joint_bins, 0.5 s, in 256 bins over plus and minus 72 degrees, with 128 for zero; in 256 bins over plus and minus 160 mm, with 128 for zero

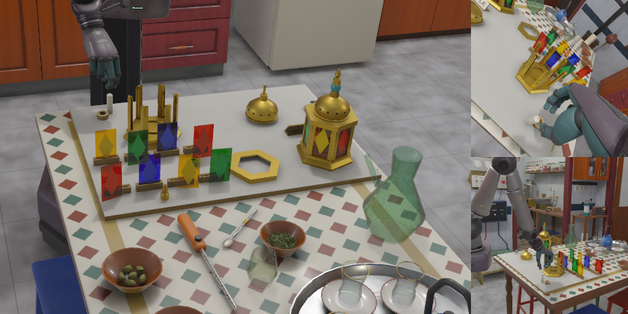R joints 39 35 34 132 -33 -12 -11, 430 29 114, 0 0 -100, 87 49 0, 26, tips 15 26 124, 23 67 125, 6 68 125, -10 40 66, -21 39 60. Torso joints 685. Camera 2153 218 1039, -83 8 -55, 4 100 8

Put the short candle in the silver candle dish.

121 132 121 127 131 123 125 74 128 128 128 128 128 128 128 128 128 128 128 128 128 128 128 128
